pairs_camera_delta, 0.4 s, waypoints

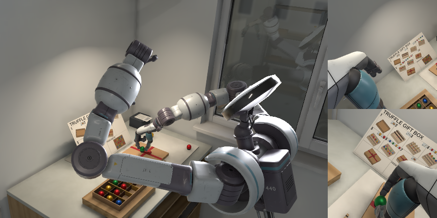R -127 226 1856, -12 92 38, -93 -24 28, 13, tips 21 34 153, 23 80 155, 9 54 84. L -189 -57 1367, -8 91 42, 77 32 -55, 119, tips 21 14 152, 30 -130 154, 6 -130 154. Base. Camera 1971, 7 -90 -42

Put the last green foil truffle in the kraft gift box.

R: position x=-22 y=+57 z=-137 rotation rx=+1.1 ry=-16.2 rz=-7.7 grip=-13 thumb thumb_x=+1 thumb_y=+5 thumb_z=-1 index index_x=+1 index_y=-5 index_z=-1 middle middle_x=+0 middle_y=+0 middle_z=+0 | L: position x=+0 y=+0 z=+0 | base forward=+0 left=+0 turn_left=+0.0
